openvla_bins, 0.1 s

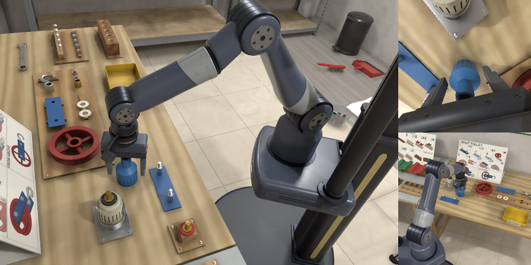R -198 102 901, -11 73 68, -99 -6 -9, 76. Base. Camera 1543, 10 -73 -67

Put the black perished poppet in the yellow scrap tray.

130 117 117 126 136 135 177 128 128 128
